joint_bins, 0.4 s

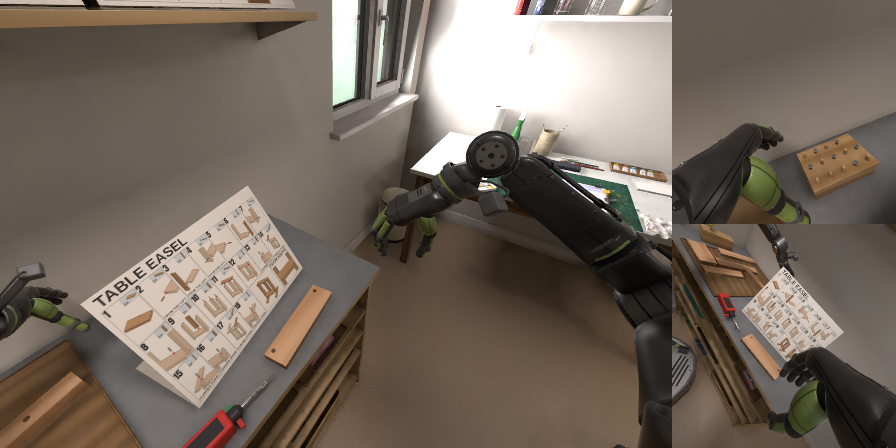R joints 64 58 -44 104 99 -84 -27, 452 -226 277, 0 -1 -100, 36 93 -1, 52, tips 15 14 124, 21 80 126, 4 81 125, -13 80 122, -28 83 109. L joints 71 74 -88 93 43 -40 94, 565 456 136, 34 -26 -91, -73 -67 -8, 96, tips 15 12 123, 21 -105 124, 4 -106 125, -13 -107 122, -28 -105 102. Torso joints 455. Base. Head -13 38. Camera 107 -18 637, 77 -17 -61, -22 -98 0

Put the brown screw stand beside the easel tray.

128 128 128 129 128 128 129 138 128 128 128 128 128 128 128 128 128 128 128 128 128 128 128 131 78 120 82 121 129 139 255 128 128 128 128 128 128 128 128 128 128 128 128 128 128 128 127 128 128 128 128 128
